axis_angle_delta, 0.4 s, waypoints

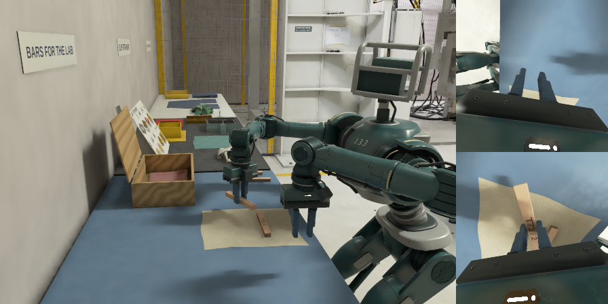R 484 -24 62, 0 -1 -100, -87 -50 0, 19. L 370 312 112, 1 0 -100, 100 0 1, 26. Base. Camera 633 1145 563, -9 -96 -28, -100 9 0

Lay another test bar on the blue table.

right position: -1.6 5.9 -0.2; rotation: 0.02 -0.02 -1.00 21.6; gripper: 0.1
left position: 0.0 0.0 0.0
